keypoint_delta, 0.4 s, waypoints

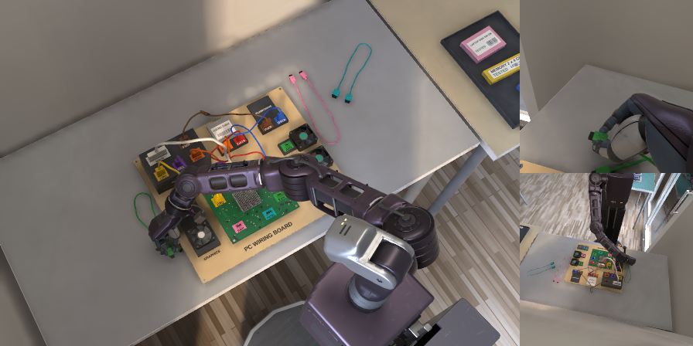R -171 1524 451, 16 89 -43, -93 0 -36, 4, tips 13 27 104, 14 49 105, 6 38 53, -8 34 48, -18 34 43. Base. Camera 1583, 3 92 40, 100 -3 0

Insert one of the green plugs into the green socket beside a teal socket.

R550444465461523557470521560t502517494i503483493m500500500r499501499l500500500 B500500500
